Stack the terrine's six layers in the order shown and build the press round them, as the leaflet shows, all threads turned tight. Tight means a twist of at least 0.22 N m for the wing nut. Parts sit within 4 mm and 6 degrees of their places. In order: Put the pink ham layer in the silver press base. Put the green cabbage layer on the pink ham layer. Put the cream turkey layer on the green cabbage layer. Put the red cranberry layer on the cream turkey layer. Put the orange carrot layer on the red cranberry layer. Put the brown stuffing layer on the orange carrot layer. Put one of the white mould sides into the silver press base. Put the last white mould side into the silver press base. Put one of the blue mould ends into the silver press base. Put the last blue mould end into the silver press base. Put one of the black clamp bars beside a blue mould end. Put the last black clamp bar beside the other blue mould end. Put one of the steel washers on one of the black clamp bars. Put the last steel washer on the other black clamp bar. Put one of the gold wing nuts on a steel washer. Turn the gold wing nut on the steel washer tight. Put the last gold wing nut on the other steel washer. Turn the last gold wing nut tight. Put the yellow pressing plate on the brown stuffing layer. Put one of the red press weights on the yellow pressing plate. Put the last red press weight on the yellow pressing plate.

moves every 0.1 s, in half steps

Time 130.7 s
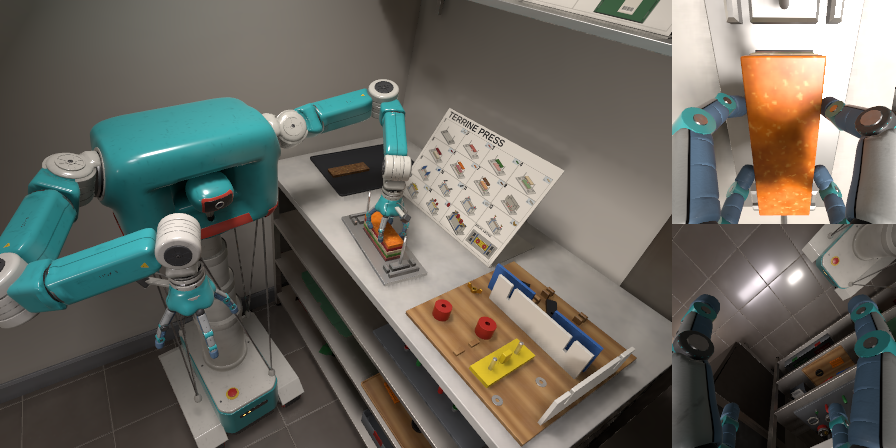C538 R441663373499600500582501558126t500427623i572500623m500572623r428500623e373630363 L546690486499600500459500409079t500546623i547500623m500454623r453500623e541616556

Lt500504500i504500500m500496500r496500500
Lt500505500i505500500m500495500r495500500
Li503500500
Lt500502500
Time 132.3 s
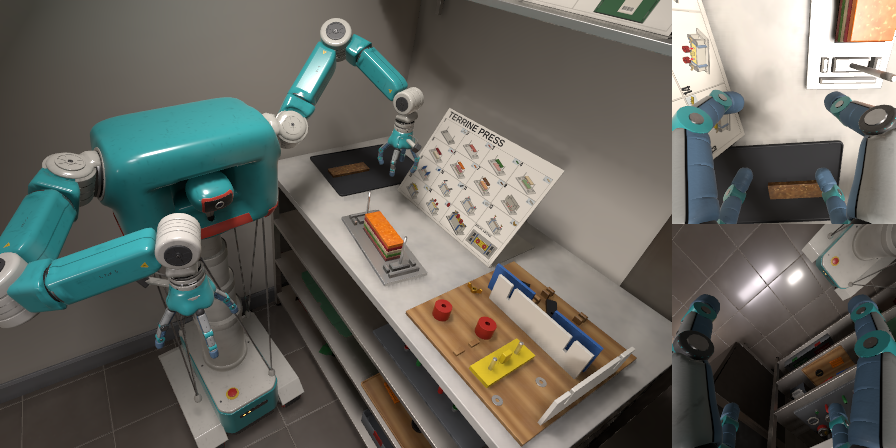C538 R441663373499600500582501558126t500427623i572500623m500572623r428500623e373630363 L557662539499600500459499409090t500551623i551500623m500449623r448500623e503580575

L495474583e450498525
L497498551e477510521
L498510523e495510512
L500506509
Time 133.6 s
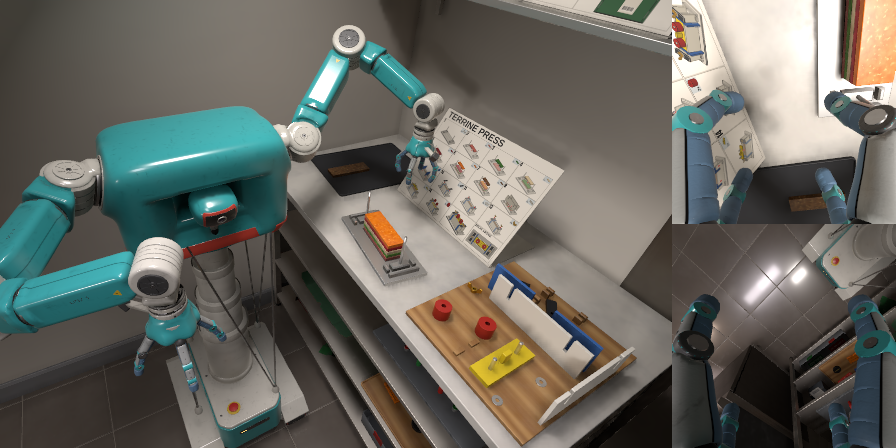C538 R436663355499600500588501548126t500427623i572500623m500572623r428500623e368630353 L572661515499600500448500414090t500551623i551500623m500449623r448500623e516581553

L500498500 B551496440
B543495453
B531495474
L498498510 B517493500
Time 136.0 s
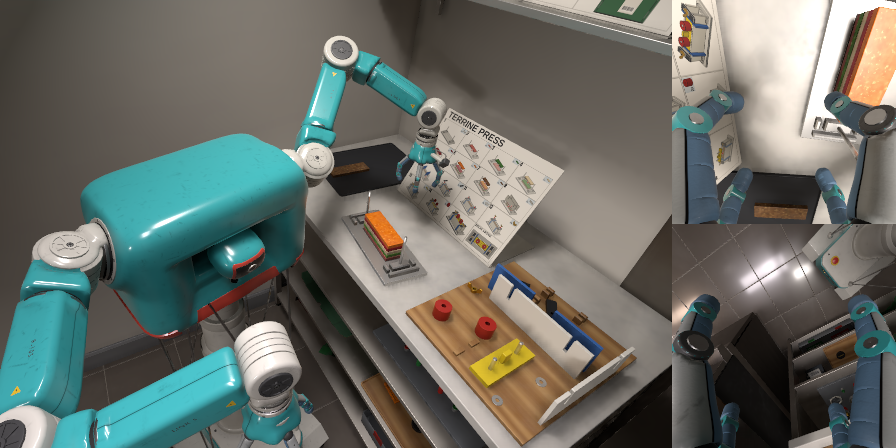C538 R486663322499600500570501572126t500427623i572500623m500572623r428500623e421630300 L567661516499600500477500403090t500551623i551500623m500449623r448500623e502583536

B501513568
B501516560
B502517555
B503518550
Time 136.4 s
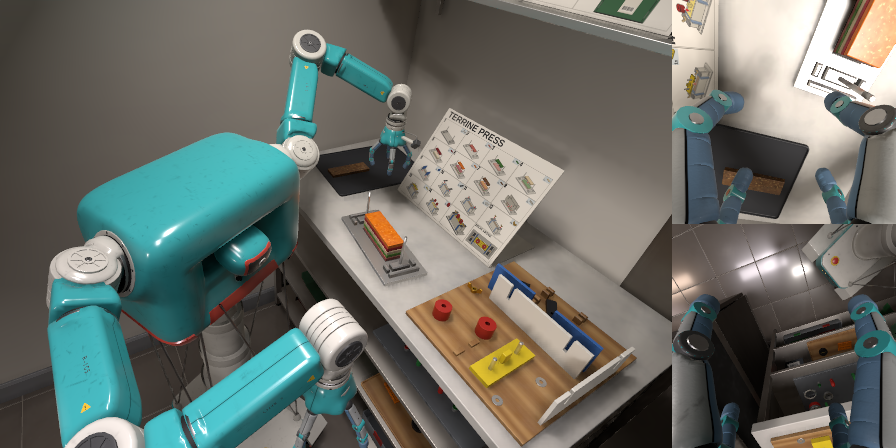C538 R504663332499600500555501583126t500427623i572500623m500572623r428500623e445629298 L548661537499600500495500400090t500551623i551500623m500449623r448500623e481583545

B503520539
L502498499 B503521525
R499498498 Le505494493 B503522513
L502498499
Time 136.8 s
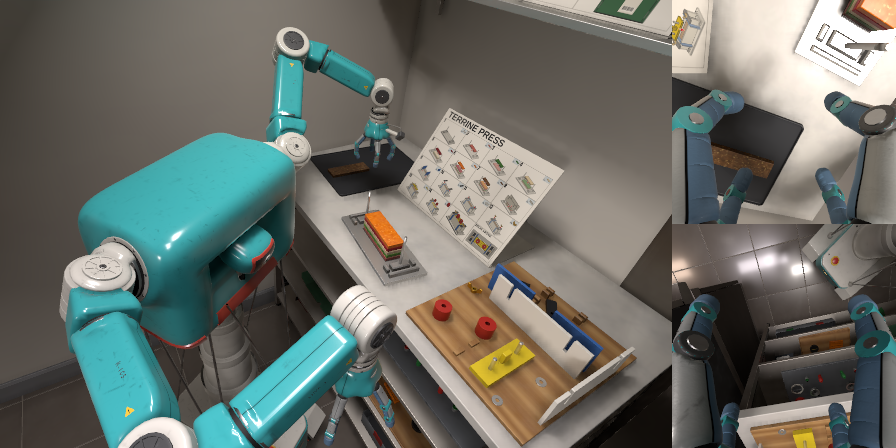C538 R513663337499600500547501588126t500427623i572500623m500572623r428500623e457630299 L538662546499600500504500400090t500551623i551500623m500449623r448500623e471582548

hold
hold
hold
R499498498
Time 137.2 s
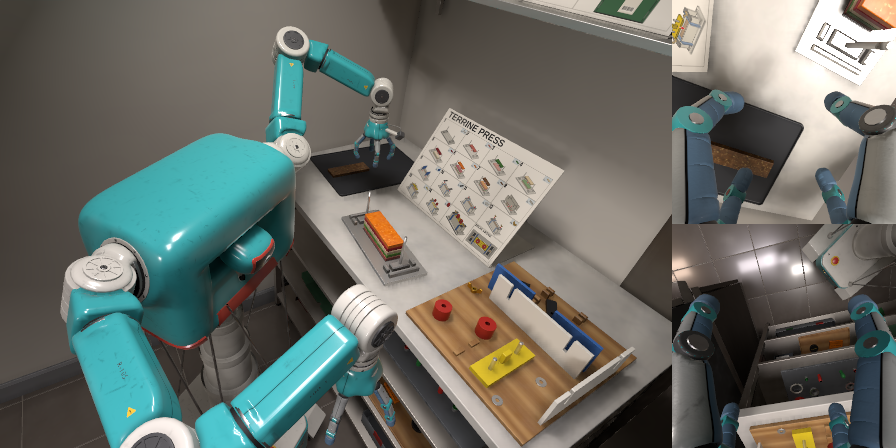C538 R513663338499600500547501588126t500427623i572500623m500572623r428500623e457630299 L539661546499600500504500400090t500551623i551500623m500449623r448500623e471582547

hold
hold
hold
hold
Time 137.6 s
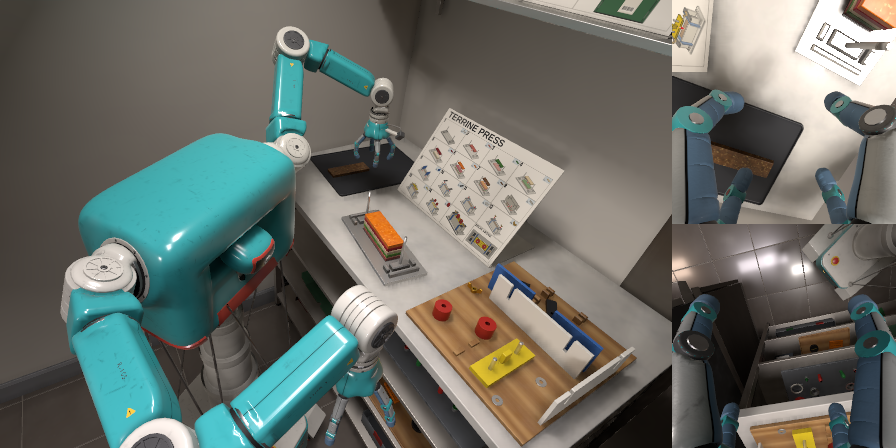C538 R513663337499600500547501588126t500427623i572500623m500572623r428500623e457630298 L539662546499600500504500400090t500551623i551500623m500449623r448500623e471582547

L496494513t500499500m500501500r501500500e490510507 B500500500
L491494527500498500500e481530521
L486504539500484500500e479538524
L487516540500470500500e481542525
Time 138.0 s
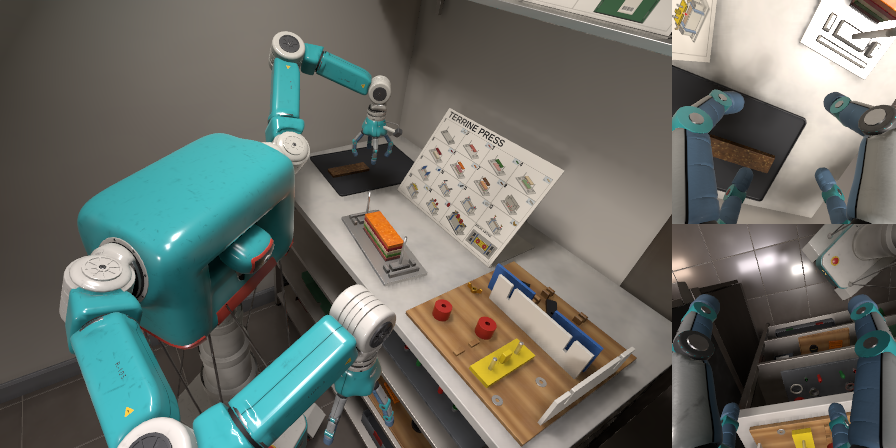C538 R512662338499600500547501588126t500427623i572500623m500572623r428500623e456630299 L537662551499600500509500400088t500551623i551500623m500449623r449500623e468587551

L490524539500462500500e495512507
L484540557500452500500e510480488
L472556586500440500500
L468566601502434499500
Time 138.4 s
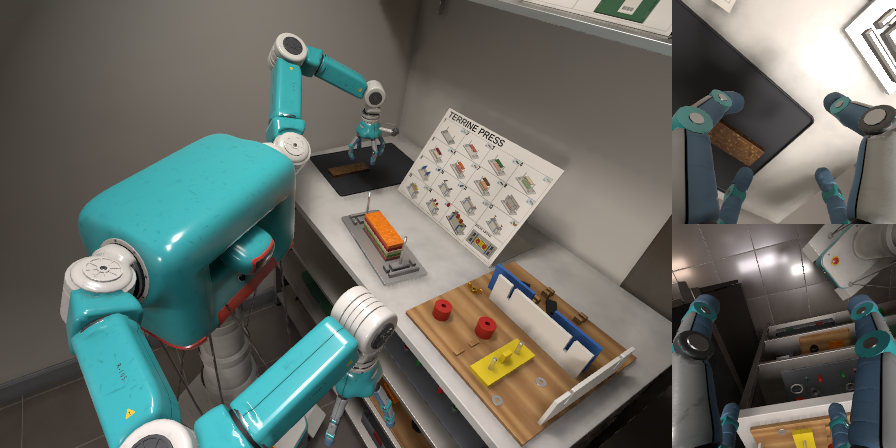C538 R513663337499600500547500588126t500427623i572500623m500572623r428500623e457630299 L533671564499600499544500410088t500551623i551500623m500449623r449500623e469587551

L470570605502432499500
L471570602500430500500
L473568597499432498500
L476560584502440499500
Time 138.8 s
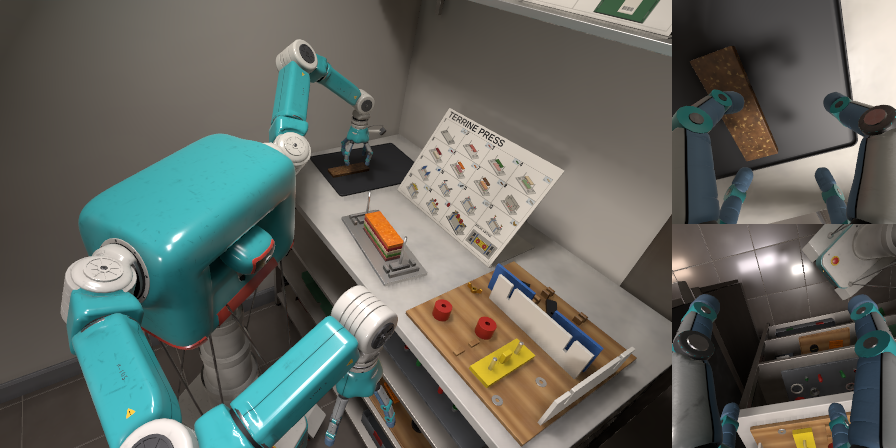C538 R513663337499600500547500588126t500427623i572500623m500572623r428500623e457630298 L527686586499600499583500444088t500551623i551500623m500449623r449500623e476592554

L479550569502450499500
L485542546502470499500
L492536524
L496524511
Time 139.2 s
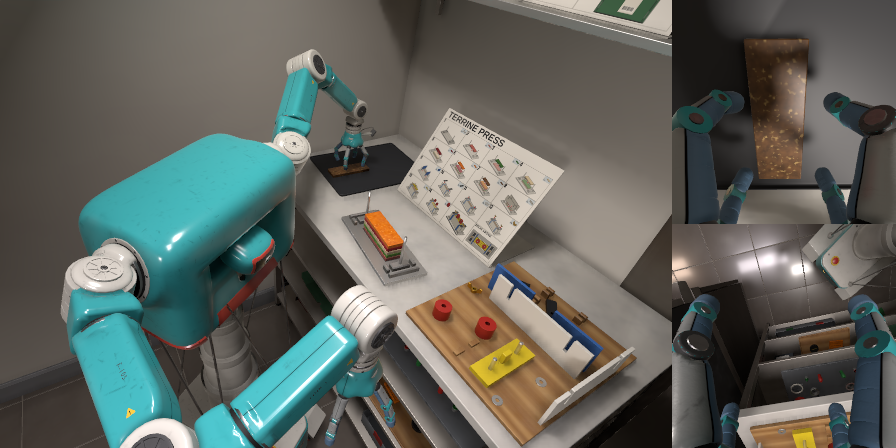C538 R513663337499600500547500588126t500427623i572500623m500572623r428500623e457630298 L524696596500600500594500465088t500551623i551500623m500449623r449500623e483598556

L499508503499500498500
hold
hold
L496512502
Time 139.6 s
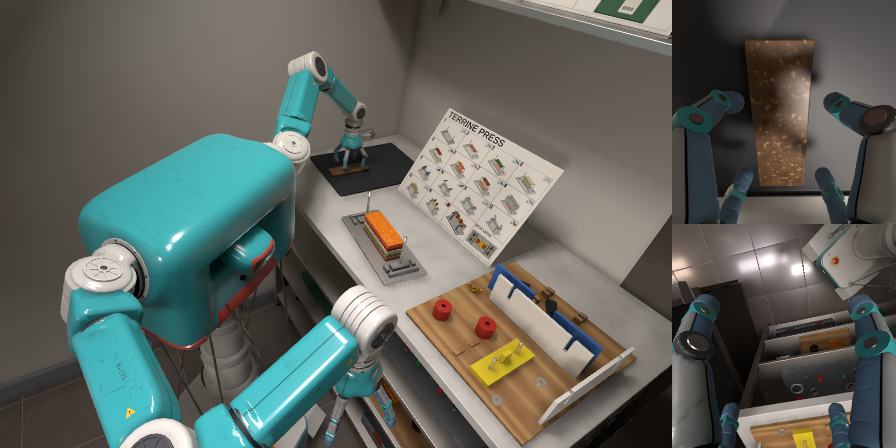C538 R513663337499600500547501588126t500427623i572500623m500572623r428500623e457630298 L523698597500600500594500465088t500551623i551500623m500449623r449500623e483599557

L496526505
L497530504
L498526501t500497500i496500500m500504500r504500500e509516504
L497514499m500505500r505500500
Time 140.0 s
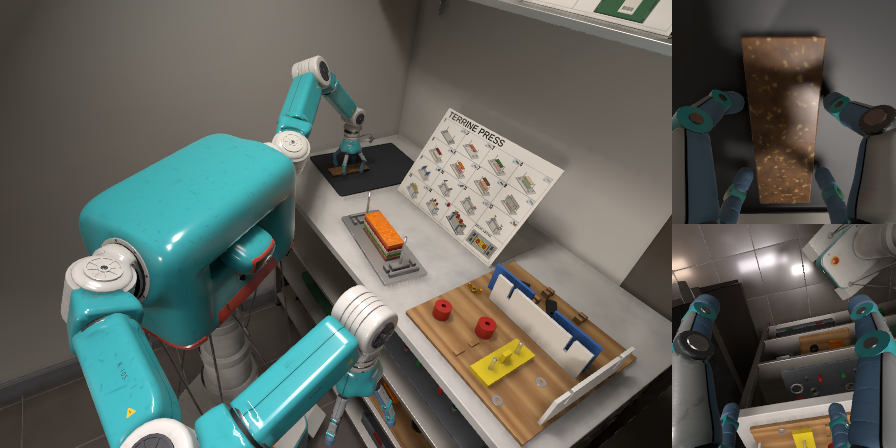C538 R513663337499600500547501588126t500427623i572500623m500572623r428500623e457630298 L523703598500600500594500465088t500551623i551500623m500449623r449500623e486602557

Lt500495500i493500500m500508500r508500500
L500498500t500501500i499500500m500502500r501500500
Lt500498500i494500500m500506500r506500500
Lt500498500r506500500
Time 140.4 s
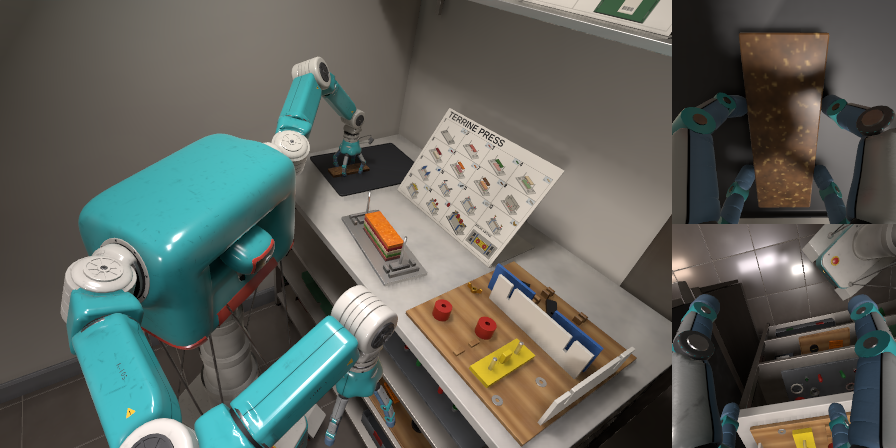C538 R513663337499600500547501588126t500427623i572500623m500572623r428500623e457630298 L523704597500600500594500465080t500548623i546500623m500454623r454500623e486602558

Lt500495499i493500499m500508499r508500499
Li494500499r508500499
L498496501
L498480501t500497500
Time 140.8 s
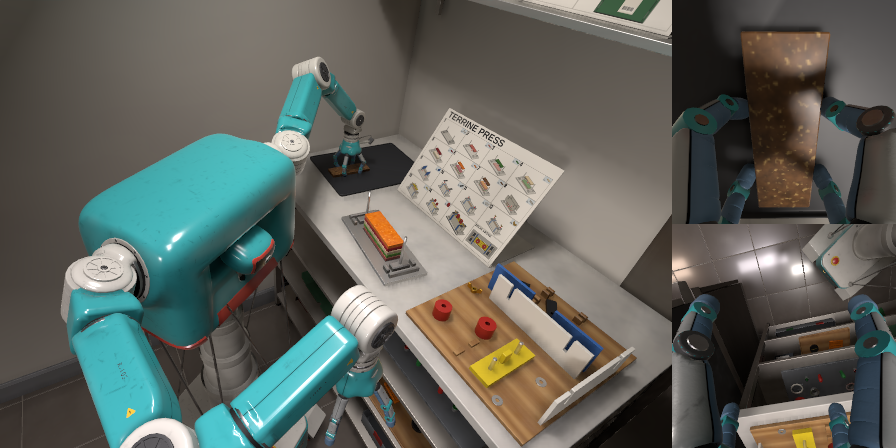C538 R513663337499600500547501588126t500427623i572500623m500572623r428500623e457630298 L523704597500600500594500465076t500546623i544500623m500456623r455500623e486602558

L501462497500498500500
L512458476500492500500
L527458451500484500500
L544460424500470500500
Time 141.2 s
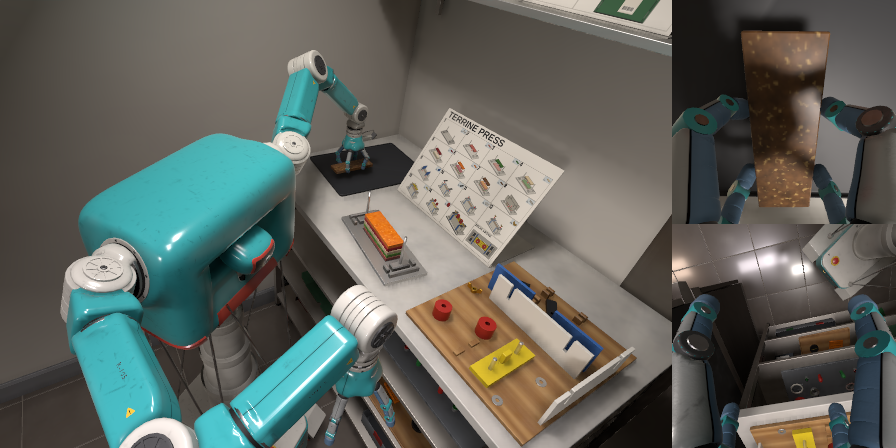C538 R513663337499600500547501588126t500427623i572500623m500572623r428500623e457630298 L526697592500600500596500471076t500546623i544500623m500456623r455500623e483597556

L557458404500456500500
L562460392500450500500e511468481
L565460389500450500500e512476485
L565458389499450498500e518482486
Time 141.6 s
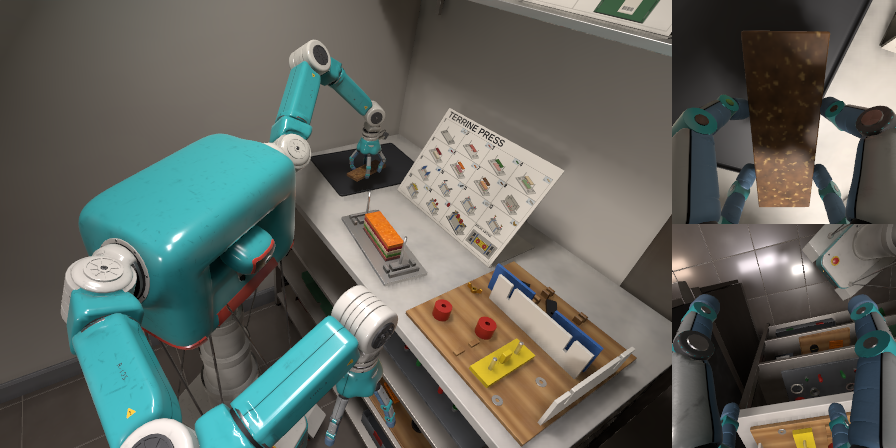C538 R513663337499600500547501588126t500427623i572500623m500572623r428500623e457630298 L539688570500600500600500505076t500546623i544500623m500456623r455500623e485589552

L562458388499450498500e523488488
L556458384497448499500
L548458383497446499500
L539458379497446499500
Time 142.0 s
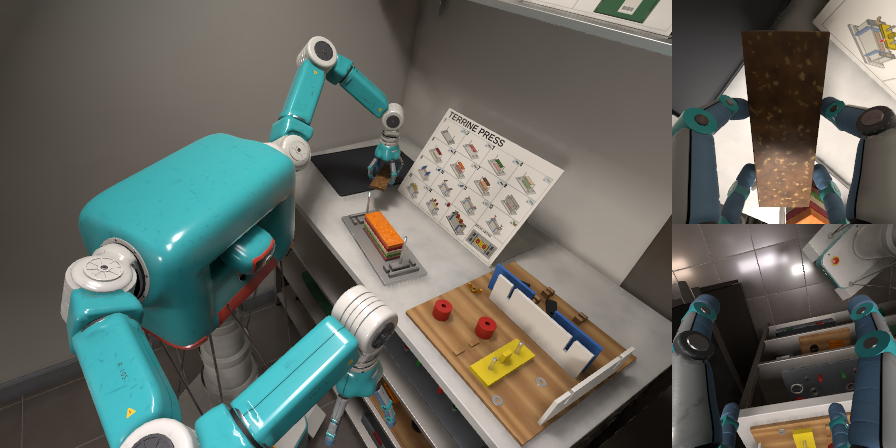C538 R513663337499600500547501588126t500427623i572500623m500572623r428500623e457630298 L551680545500600500591500541076t500546623i544500623m500456623r455500623e490587549

L530458377498446501500
L515458376500450500500
L499458375499456498500e525514501
L479460374497458499500
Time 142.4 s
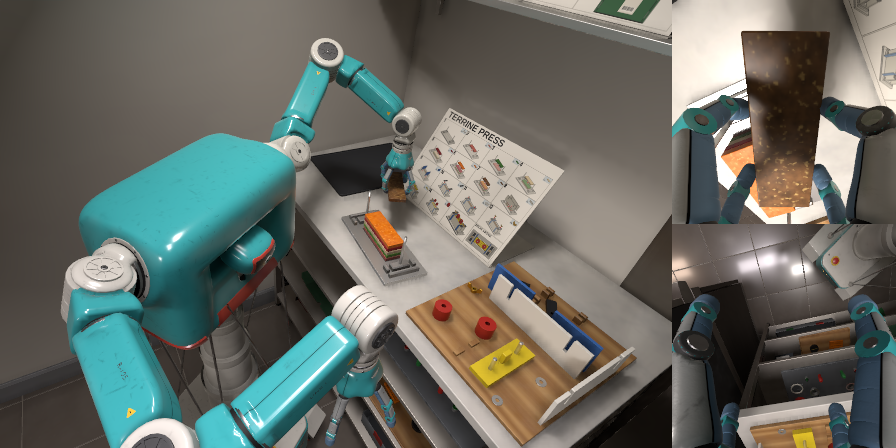C538 R513663337499600500547501588126t500427623i572500623m500572623r428500623e457630298 L555672518500600500571500571076t500546623i544500623m500456623r455500623e496589548

L464464377497458499500
L455480381497454499500m499506500
L456500392497456499500m499506500
L470538428498472501500m499506500
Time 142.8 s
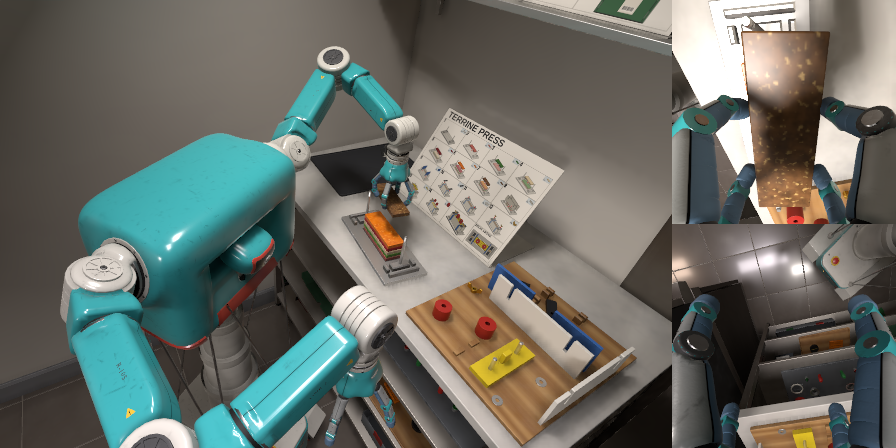C538 R513663337499600500547501588126t500427623i572500623m500572623r428500623e457630298 L547668493501600500545500589076t500546623i544500623m500456623r455500623e505595549

L487570466498488501500m499506500
L497566490
L497546499
L498522501m499506499
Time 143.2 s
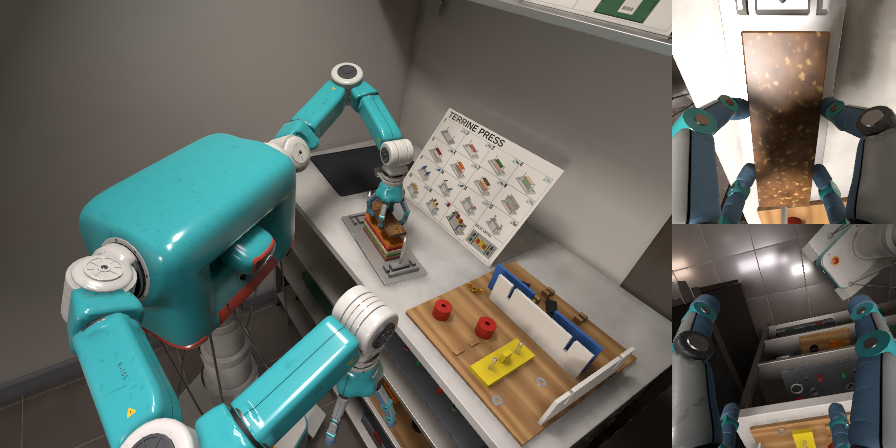C538 R513663337499600500547501588126t500427623i572500623m500572623r428500623e457630298 L546680488500600499541500591076t500546623i544500623m500456623r455500623e512604549

Lm499506499
Lm499506499
L498496501m499506500
Lm499506500
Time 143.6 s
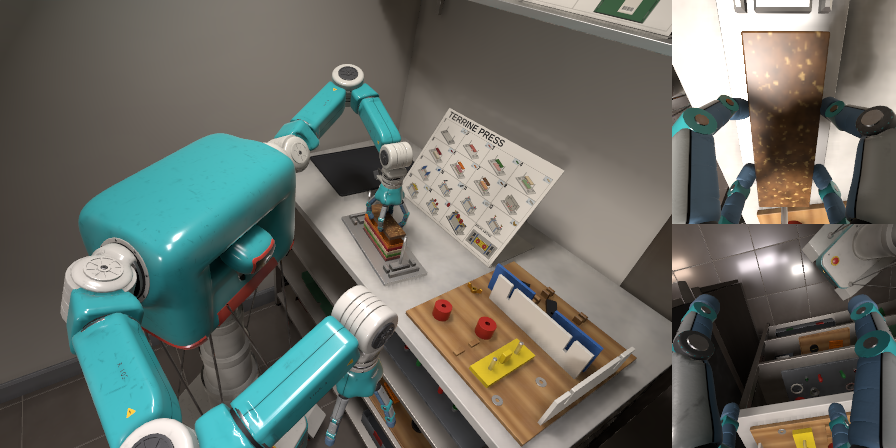C538 R513663337499600500547501588126t500427623i572500623m500572623r428500623e457630298 L545682488500600499541501591076t500546623i544500623m500456623r455500623e513604549

Lm499506500
Lm499506499
R500498500499500498500 Lm499506499
R502500499498498496500 Lm499506499
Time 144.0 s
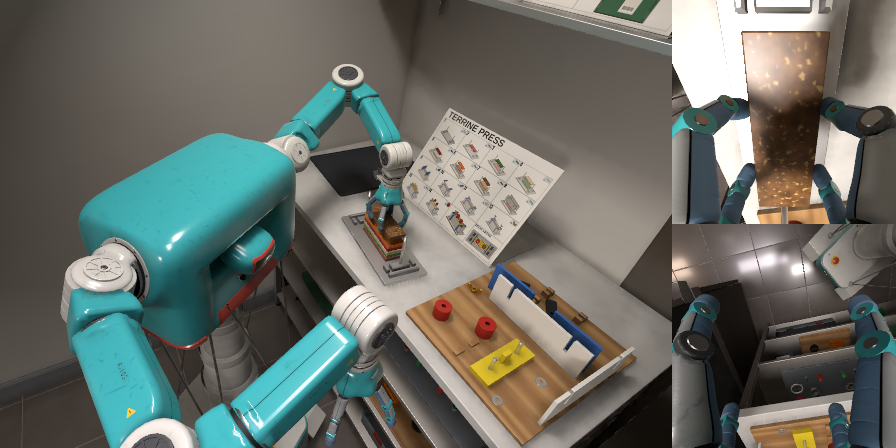C538 R513663337500600500547501588126t500427623i572500623m500572623r428500623e457630298 L545682488500600499541501591076t500546623i544500623m500456623r455500623e513604549

R505504497495496496500 Lm499506499
R508506494493494495500 Lm499506500
R511508495491492491500 Lm499506500
R514508493490490489500e500510500 Lm499506500
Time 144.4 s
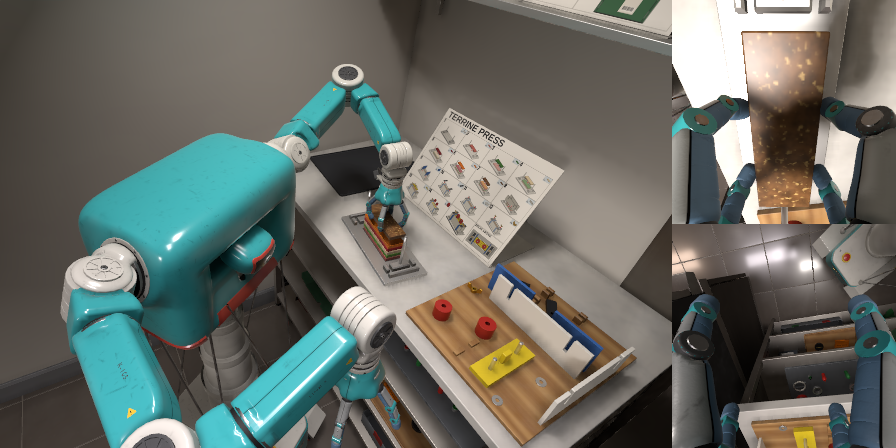C538 R515664336504600495544503590126t500427623i572500623m500572623r428500623e457630298 L545682488500600499541501591076t500546623i544500623m500456623r455500623e513604549

R515510490487488488500e501516502 Lm499506499
R520510490486486485500e501514502 Lm499506499
R521510489483484484500e497512499 Lm499506499
R524512490482482482500e497514499 Lm499506499
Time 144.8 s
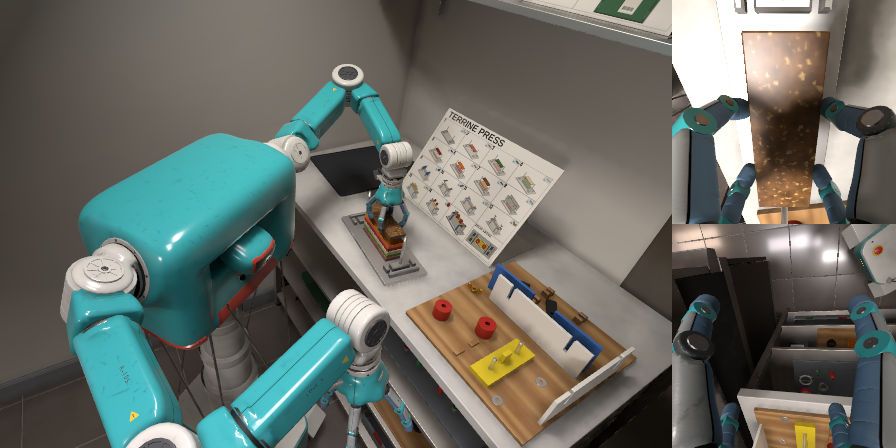C538 R520667333515598485534508593126t500427623i572500623m500572623r428500623e457633299 L545682488500600499541501591076t500546623i544500623m500456623r455500623e513604549

R526508489479480481500e497514499 Lm499506499
R529506490476478479500e497514499 Lm499506499
R531502491473474478500e498516501 Lm499506500
R532500493471472479500e498518501 Lm499506500
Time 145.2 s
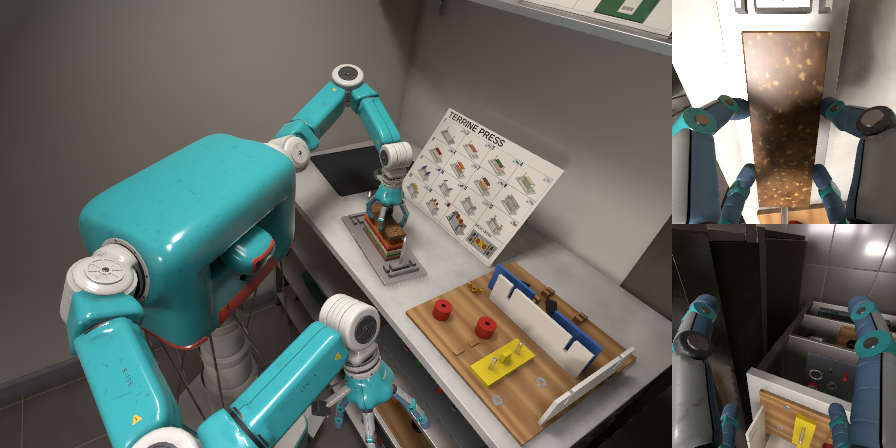C538 R526669331531592475523519596126t500427623i572500623m500572623r428500623e456636299 L545682488500600499541501591076t500546623i544500623m500456623r455500623e513604549

R530496494470472477500e496520500 Lm499506500
R532490497467470474500e496522500 Lm499506499
R532484502462468474500e496520500 Lm499506499
R530480507460468475500e496522502 Lm499506499
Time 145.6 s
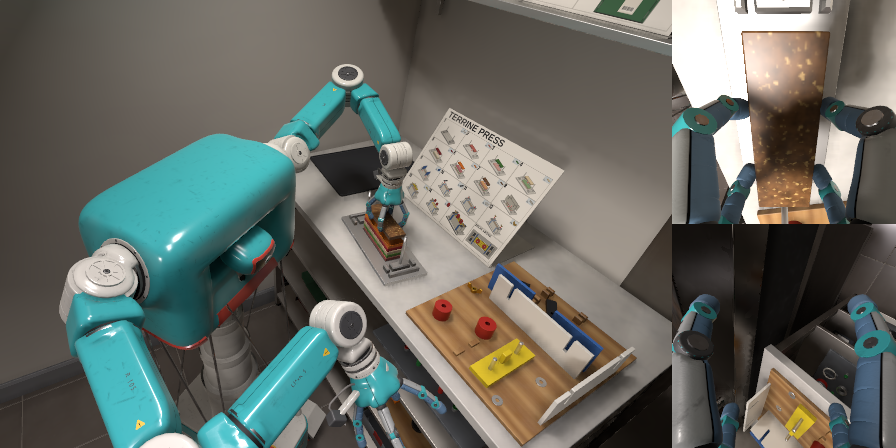C538 R535667330555574463504542590126t500427623i572500623m500572623r428500623e456640299 L545682488500600499541501591076t500546623i544500623m500456623r455500623e513605549

R529472512460468473500e496522502 Li496500500m499506499
R525466519458468470500e494524501 Lm499506499
R523458522455468469500e494524501 Lm499506500
R518450527453468465500e491524500 Lm499506500
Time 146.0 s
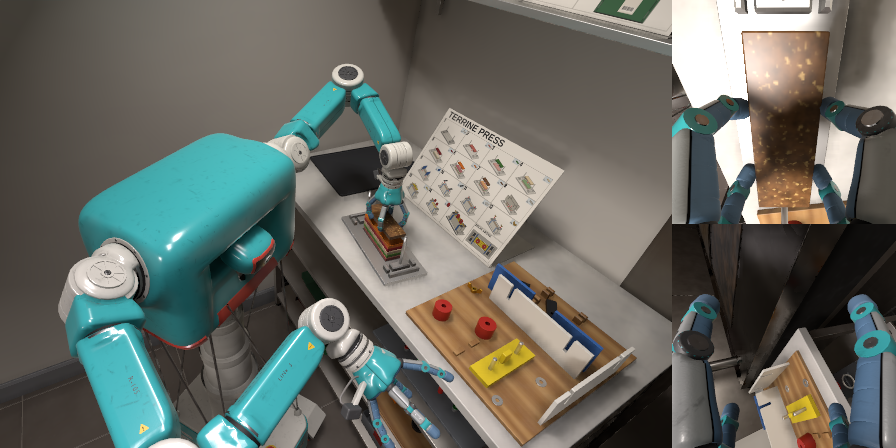C538 R541660333578548460495569572126t500427623i572500623m500572623r428500623e455645300 L545682488500600499541501591076t500546623i544500623m500456623r455500623e513604549

R515442530456470462500e487524497 Lm499506500
R511434530460472457500e484520495 Lm499506499
R508426529464472451500e478520491 Lm498506499
R505420527468470447500e470516486 Lm498506499
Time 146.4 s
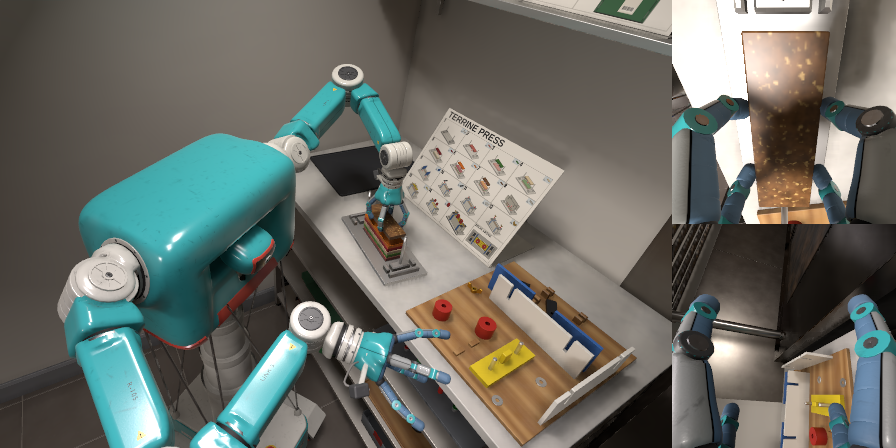C538 R545646340595509470507587548126t500427623i572500623m500572623r428500623e452649299 L545682488500600499541501591076t500546623i544500623m500456623r455500623e513604549

R500420522477466446500 Lm498506500
R497430520485460454500 Lm498506500
R497446520489456465500 Lm498506500
R496462522488456477500e468490481 Lm498506499
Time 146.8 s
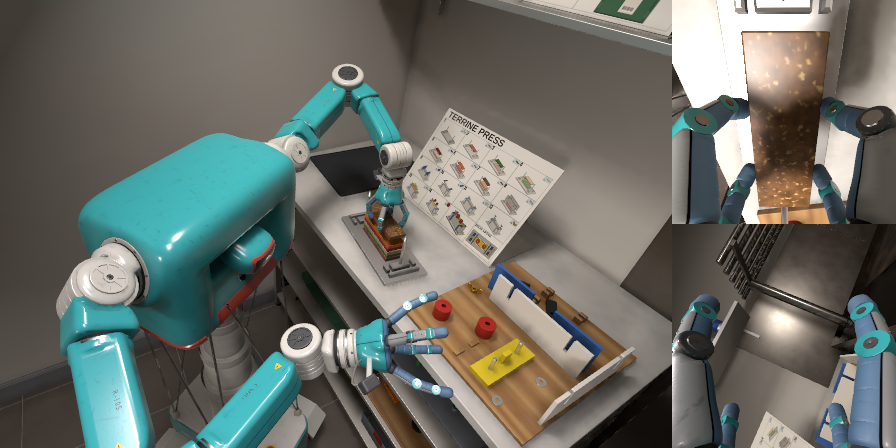C538 R545631345597474499524588541126t500427623i572500623m500572623r428500623e444650294 L545682488500600499541501591076t500546623i544500623m500456623r455500623e513604549

R494478528486454487500e469484480 Lm498506499
R491490536482452496500e477484485 Lm498506499
R489502544479452502500e483486488 Lm498506499
R485512550473454509500 Lm498506499
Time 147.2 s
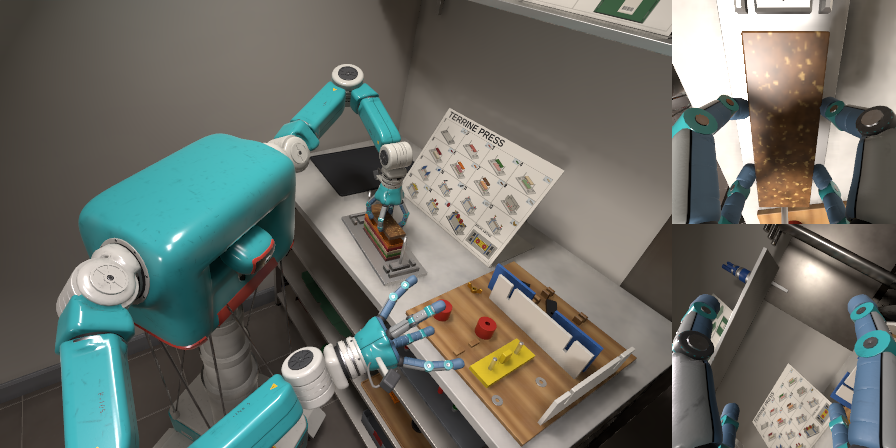C538 R543628354589472535514592537126t500427623i572500623m500572623r428500623e439647291 L545682488500600499541501591076t500546623i544500623m500456623r455500623e513605549

R483522556469456514500 Lm498506500
R480528557464456514500 Lm498506500
R475534557462458517500 Lm498506500
R473540552460460518500e518482504 Lm498506499
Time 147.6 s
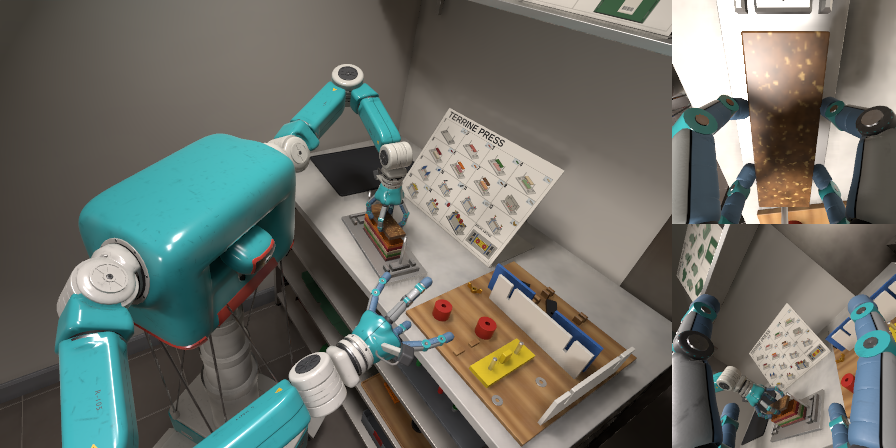C538 R539636366575494566495599514126t500427623i572500623m500572623r428500623e440643290 L545682488500600499541501591076t500546623i544500623m500456623r455500623e513605549

R471544544458464519500e516492505 Lm498506499
R471550531455468521500e519488506 Lm498506499
R470548520455470521500e522482507 Lm498506499r508500499
R470548506455474521500e519482506 Lm498506499
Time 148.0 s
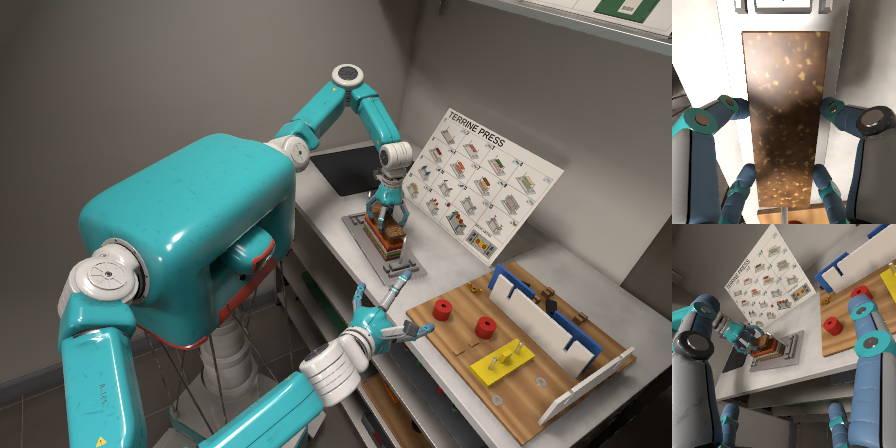C538 R533647373555528579481596479126t500427623i572500623m500572623r428500623e444640292 L545682488500600499541501591076t500546623i544500623m500456623r455500623e513604549

R470546495455478521500e516484505 Lm498506500
R472544485455482523500e520486508 Lm498506500r507500500
R474542475455486523500e521486510 Lm498506500
R475536468455488523500e517482507 Lm498506499
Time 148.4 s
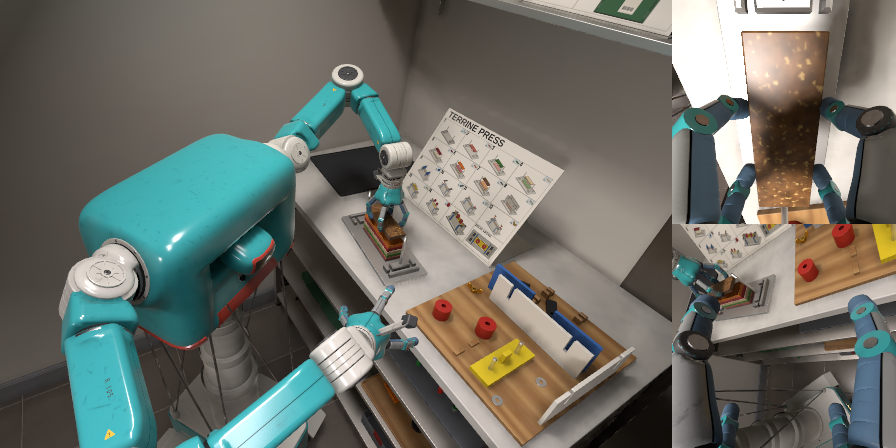C538 R526658370536561570472579446126t500427623i572500623m500572623r428500623e448637293 L545682488500600499541501591076t500546623i544500623m500456623r456500623e513604549

R476528461457492522500e514482506 Lm498506499
R478524457458494519500e515488508 Lm498506499
R479518455460496518500e515486508 Lm498506499
R481512454463498519500e515486508 Lm498506499
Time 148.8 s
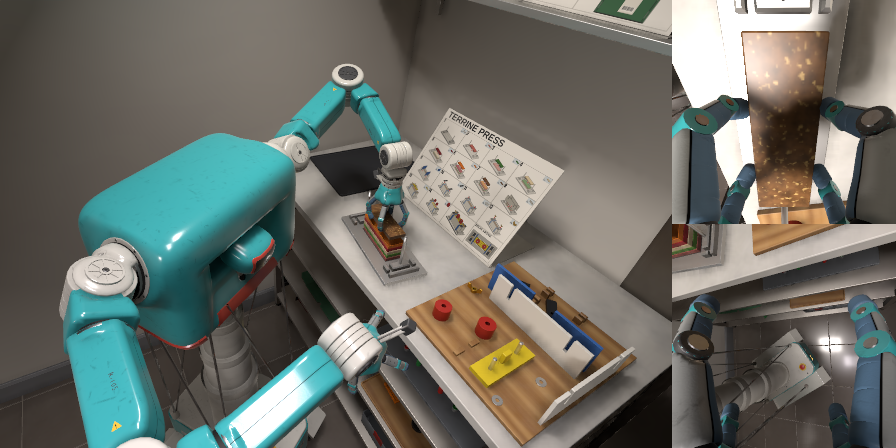C538 R522664362524582552466557426126t500427623i572500623m500572623r428500623e451634295 L545682488500600499541501591076t500546623i544500623m500456623r456500623e513604549

R481506454466500517500e513488507 Lm498506500
R482502455468502516500e513486507 Lm498506500
R485498456469502514500e513486507 Lm498506500
R485496458471502513500e510492506 Lm498506499
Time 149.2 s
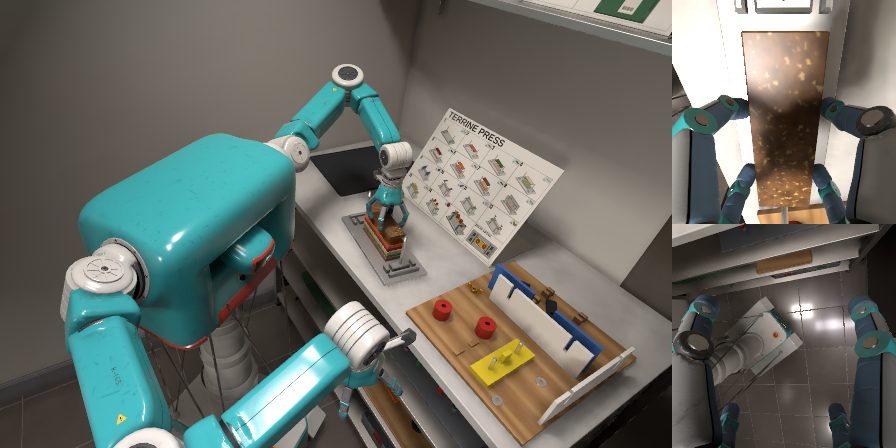C538 R518666350512596527459529414126t500427623i572500623m500572623r428500623e453631296 L545682488500600499541501591076t500546623i544500623m500456623r456500623e513605549

R485492463475504513500e510490506 Lm498506499
R485490467479504511500e506490504 Lm498506499
R487490471479504508500e506492504 Lm498506499
R489490474483504506500e504496503 Lm498506499
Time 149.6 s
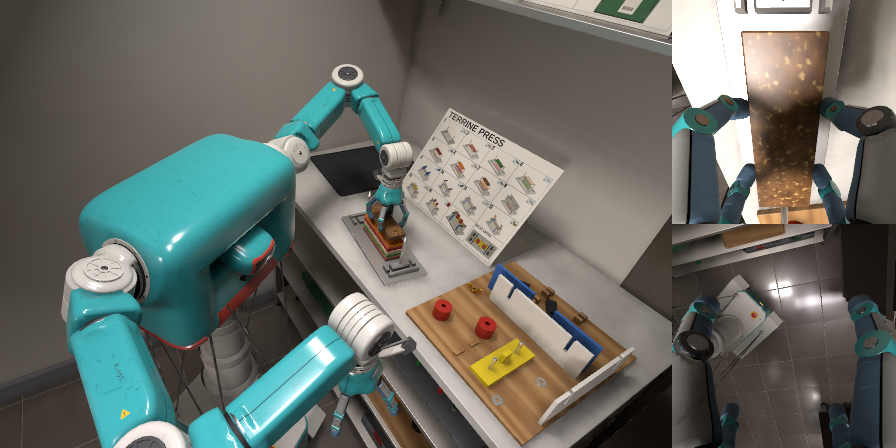C538 R515664342504599510455511411126t500427623i572500623m500572623r428500623e455629297 L545682488500600499541501591076t500546623i544500623m500456623r456500623e513605549

R492490479486504507500e504494503 Lm498506500
R494492483489502505500e504494503 Lm498506500r507500499
R495494489491502505500e500498500 Lm498506500
R495494494e500500500 Lm498506499
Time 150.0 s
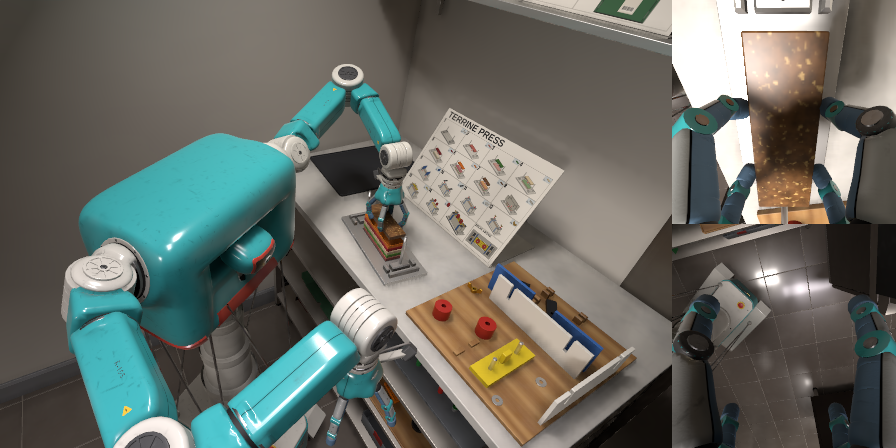C538 R513663338500600501453501412126t500427623i572500623m500572623r428500623e456628298 L545682488500600499541501591076t500546623i544500623m500456623r456500623e513604549

R496496497 Lm498506499
R497498499498500501500 Lm498506499
Lm498506499
Lm498506499
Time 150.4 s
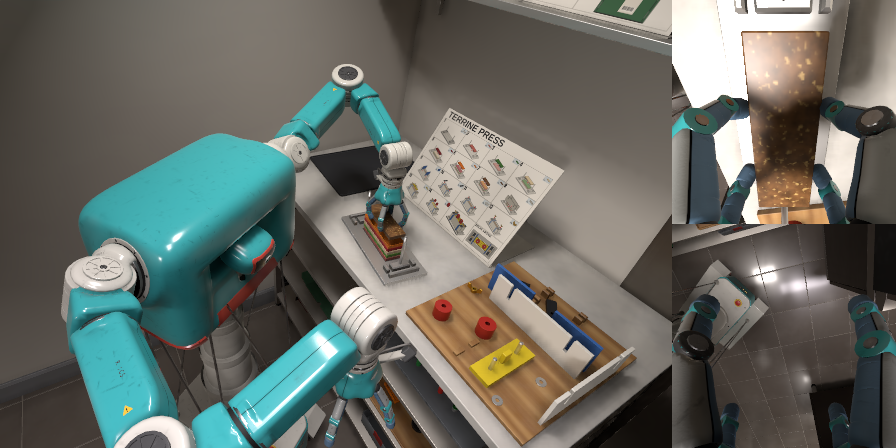C538 R513663337499600500452500412126t500427623i572500623m500572623r428500623e456628298 L545682488500600499541501591076t500546623i544500623m500456623r456500623e513604549

Lm498506499
Lm498506499
Lm498506500
R498494501 Lm498506500
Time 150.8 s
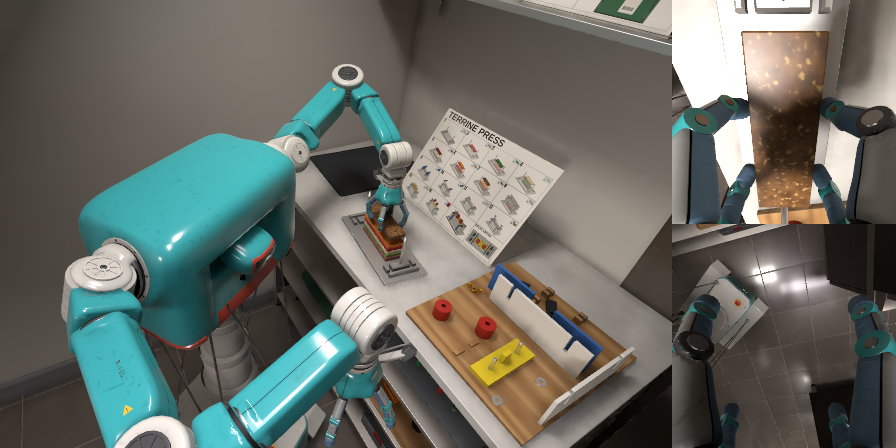C538 R513663337499600500452500412126t500427623i572500623m500572623r428500623e456628298 L545682488500600499541501591076t500546623i544500623m500456623r456500623e513604549

Lm498506500
Lm498506499
Lm498506499
Lm498506499
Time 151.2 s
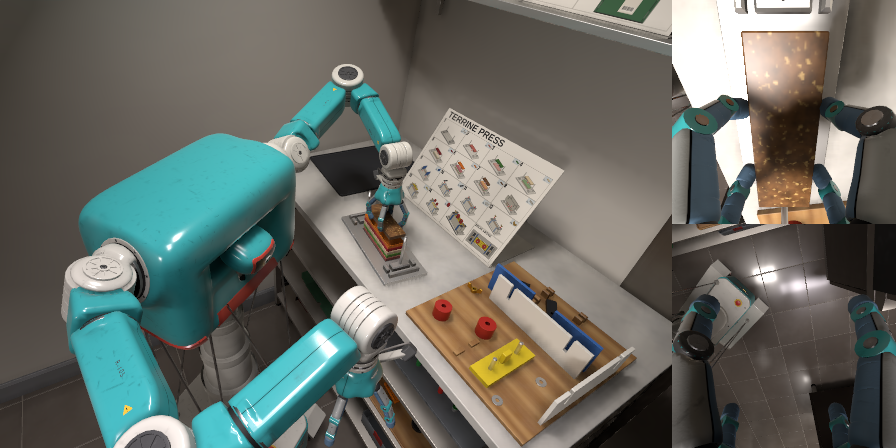C538 R513663337499600500452500412126t500427623i572500623m500572623r428500623e456627298 L545682488500600499541501591076t500546623i544500623m500456623r456500623e513604549

Lm498506499
L500506500501500502500m498506499
L499518498501498502500m498506499
L499522498501498502500m498506500
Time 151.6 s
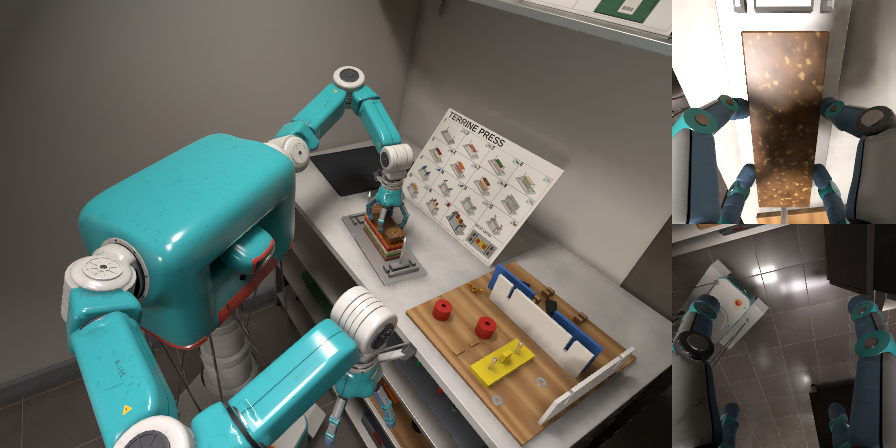C538 R513663337500600500452500412126t500427623i572500623m500572623r428500623e456627298 L545683488499600500541501591076t500546623i544500623m500456623r456500623e514607549

L500518500m498506500
L500510500m498506500
Lt500498500i497500500m499505500r506500500
Lt500499500i499500500m499502500r502500500
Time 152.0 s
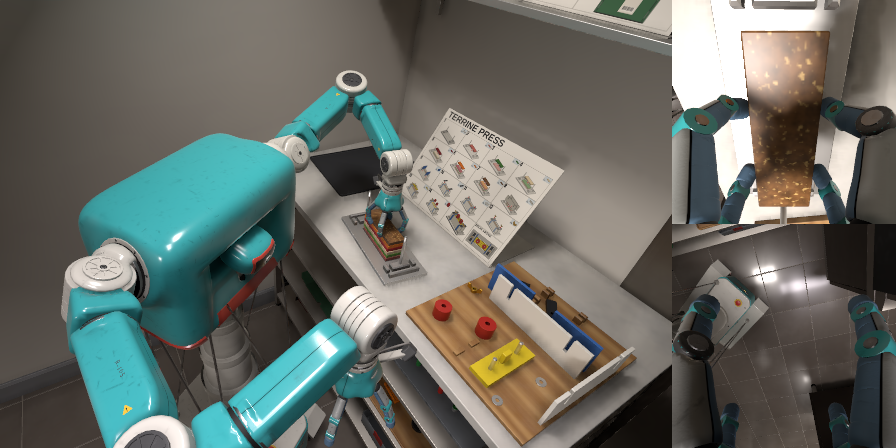C538 R513663337500600500452500412126t500427623i572500623m500572623r428500623e456627298 L546687488499600500540500592076t500546623i544500623m500456623r455500623e515609549

L498498501t500501500i501500500m500499500r499500500
Lt500502500i502500500m500498500r498500500
Lt500504500i503500500m500497500r497500500
Lt500505500i505500500m500496500r496500500
Li506500500m500493500r495500500
Lt500502500i504500500m500495500
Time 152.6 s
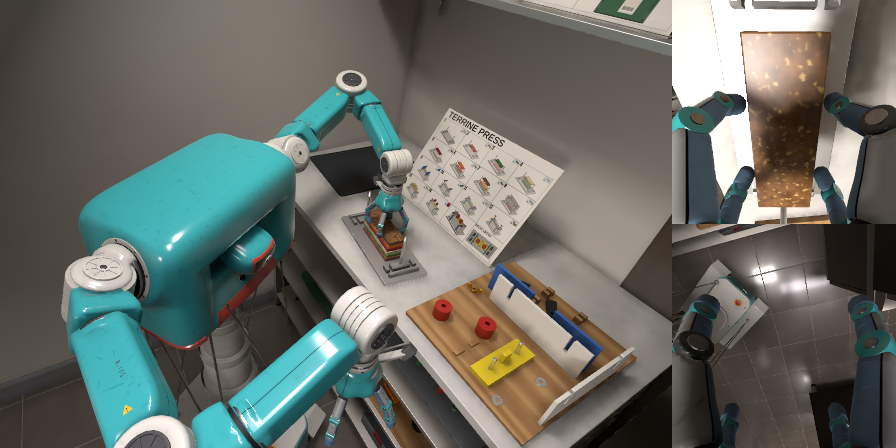C538 R513663337499600500452500412126t500427623i572500623m500572623r428500623e456627298 L546687488499600500540501592088t500551623i550500623m500450623r450500623e515609549

Lm500497500
Lr499500500
L498496501
L498480501
L499462503
